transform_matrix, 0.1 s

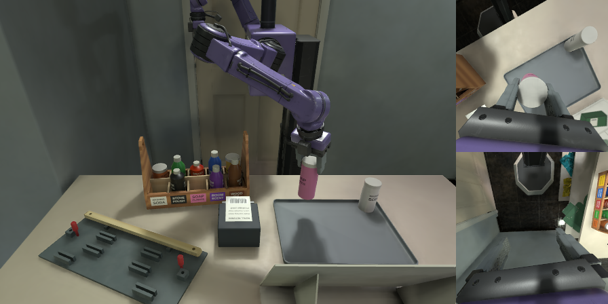R 345 -47 421, 0 0 -100, -13 99 0, 94. L -31 579 197, -19 -22 -96, -76 65 0, 51. Base. Camera 206 1292 640, 1 -87 -49, -100 -1 -1
right matrix: -0.991 -0.134 0.004 0.345 -0.134 0.991 0.001 -0.047 -0.004 0.001 -1.000 0.421; gripper: 0.094
left matrix: -0.616 -0.763 -0.194 -0.031 -0.730 0.646 -0.223 0.579 0.295 0.004 -0.955 0.197; gripper: 0.051
base: 0.000 0.000 0.000

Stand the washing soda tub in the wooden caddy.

right matrix: -0.991 -0.134 0.003 0.345 -0.134 0.991 0.003 -0.048 -0.004 0.002 -1.000 0.421
left matrix: -0.613 -0.767 -0.187 0.044 -0.731 0.641 -0.233 0.576 0.298 -0.006 -0.954 0.216; gripper: 0.041
